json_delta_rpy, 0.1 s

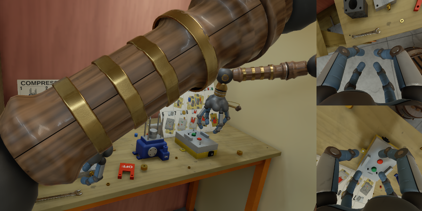R 593 -433 145, 10 -4 -99, 47 88 1, 89, tips 0 -52 179, 48 0 179, 0 57 179, -49 0 179. L 530 346 165, 40 9 -91, 27 -96 2, 43, tips 0 31 178, 31 0 179, 0 -31 179, -31 0 179. Camera -85 634 601, 69 -66 -29, -66 -74 11

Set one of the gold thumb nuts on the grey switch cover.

{"right": {"position": {"x": -13.8, "y": -13.3, "z": -0.5}, "rotation": {"roll": 0.0, "pitch": 0.2, "yaw": -4.0}, "grip": 0.34, "thumb": {"thumb_x": 0.0, "thumb_y": 3.8, "thumb_z": 0.0}, "index": {"index_x": -3.5, "index_y": 0.0, "index_z": 0.0}, "middle": {"middle_x": 0.0, "middle_y": -3.4, "middle_z": 0.0}, "ring": {"ring_x": 3.5, "ring_y": 0.0, "ring_z": 0.1}}, "left": {"position": {"x": 0.1, "y": -0.1, "z": 0.0}}}
